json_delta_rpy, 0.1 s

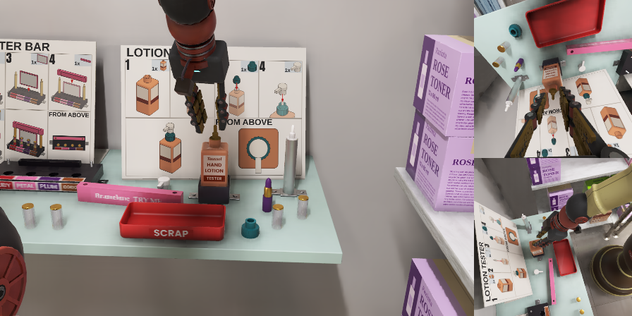R 717 -69 185, 51 -5 -86, 9 100 0, 30. Camera -195 -224 487, 92 10 -38, 12 -99 2

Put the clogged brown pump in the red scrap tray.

{"arm": {"position": {"x": 4.1, "y": -0.3, "z": -6.6}}}
